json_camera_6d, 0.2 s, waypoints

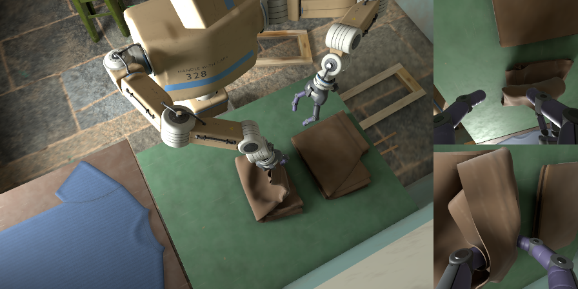R 223 77 1083, 43 26 87, 85 -45 -28, 2, tips 0 -1 143, 0 18 145. L 301 -106 1056, -24 59 77, 39 78 -48, 53, tips 0 35 146, 0 -34 147. Base. Camera 1159, 1 -33 -94
{"right": {"position": [0.223, 0.077, 1.083], "rotation": [-0.319, -0.851, 0.417, 0.847, -0.454, -0.278], "gripper": 0.002, "thumb": [0.000, -0.001, 0.143], "index": [0.000, 0.018, 0.145]}, "left": {"position": [0.301, -0.106, 1.056], "rotation": [0.889, -0.187, 0.418, 0.391, 0.784, -0.481], "gripper": 0.053, "thumb": [0.000, 0.035, 0.146], "index": [0.000, -0.034, 0.147]}, "base": [0.000, 0.000, 0.000]}

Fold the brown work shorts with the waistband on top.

{"right": {"position": [0.236, 0.079, 1.102], "rotation": [-0.310, -0.852, 0.423, 0.843, -0.452, -0.292], "gripper": 0.000, "thumb": [0.000, 0.016, 0.132], "index": [0.000, -0.013, 0.128]}, "left": {"position": [0.301, -0.106, 1.056], "rotation": [0.889, -0.187, 0.418, 0.391, 0.785, -0.481], "gripper": 0.053, "thumb": [0.000, 0.035, 0.146], "index": [0.000, -0.035, 0.147]}, "base": [0.000, 0.000, 0.001]}
